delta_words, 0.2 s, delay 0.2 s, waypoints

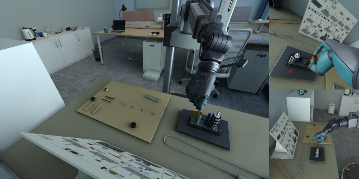R 231 337 328, 11 99 -6, -67 3 -74, 0, tips 18 35 104, 19 60 105, 7 32 70, -8 28 65, -17 31 56. Base. Camera 443, -3 59 81, 100 6 0

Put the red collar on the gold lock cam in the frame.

R down 6t500503498i501495497m500500500r500500498l500500502 B500500500
